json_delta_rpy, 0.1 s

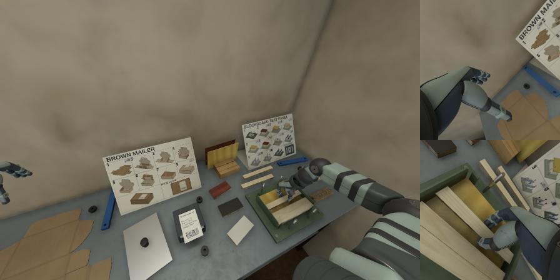R 351 -529 59, -36 1 -93, 93 -1 -36, 30, tips 12 18 104, 20 60 106, 6 60 105, -8 36 47. L 582 403 358, 0 0 -100, -100 0 0, 81, tips 13 10 103, 18 -89 104, 3 -89 105, -11 -90 102. Base. Head -22 37. Camera 135 -34 718, 74 -30 -60, -38 -93 0

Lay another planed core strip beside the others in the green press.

{"right": {"position": {"x": -4.4, "y": 0.0, "z": -0.1}, "grip": 0.39, "ring": {"ring_x": 0.0, "ring_y": 0.0, "ring_z": 1.0}}, "left": {"position": {"x": 0.2, "y": 0.5, "z": -0.2}}}
